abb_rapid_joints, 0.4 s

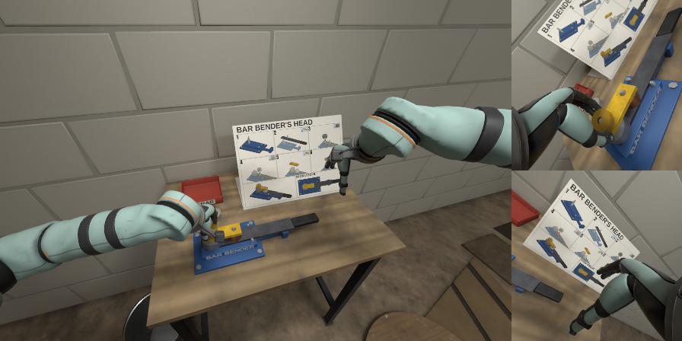R joints 106 76 -85 116 -130 81 -134, 526 -200 244, 0 0 -100, 100 0 0, 81, tips 13 -10 103, 18 89 104, 3 90 105. L joints 64 53 -57 124 73 -104 105, 478 121 96, -1 1 -100, -100 10 1, 41, tips 13 -14 105, 18 -68 106, 4 -67 106. Torso joints 230. Base. Camera 160 -1 547, 79 -1 -61, -1 -100 0
T_ROB_R: MoveAbsJ [106.2,76.0,-84.7,116.2,-129.8,80.8,-133.6], vmax, fine, tool0;
T_ROB_R: g_MoveTo 80.6;
T_ROB_R: Set_thumb [12.6,-10.3,103.3];
T_ROB_R: Set_index [17.8,89.0,104.3];
T_ROB_R: Set_middle [3.4,89.6,105.3];
T_ROB_L: MoveAbsJ [63.7,53.0,-57.0,123.6,72.9,-104.1,105.4], vmax, fine, tool0;
T_ROB_L: g_MoveTo 40.7;
T_ROB_L: Set_thumb [12.7,-14.1,104.5];
T_ROB_L: Set_index [18.0,-67.8,105.5];
T_ROB_L: Set_middle [3.5,-67.1,105.7];
Set_torso [229.6];
Set_base [0.0,0.0,0.0];

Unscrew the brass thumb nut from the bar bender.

T_ROB_R: MoveAbsJ [106.2,75.9,-84.7,116.0,-129.8,80.8,-133.7], vmax, fine, tool0;
T_ROB_L: MoveAbsJ [59.3,59.6,-50.4,113.9,91.6,-69.0,25.0], vmax, fine, tool0;
T_ROB_L: g_MoveTo 47.6;
T_ROB_L: Set_thumb [12.6,-9.2,104.5];
T_ROB_L: Set_index [17.9,-69.1,105.6];
T_ROB_L: Set_middle [4.0,-69.5,104.7];
Set_base [0.3,-0.1,0.0];
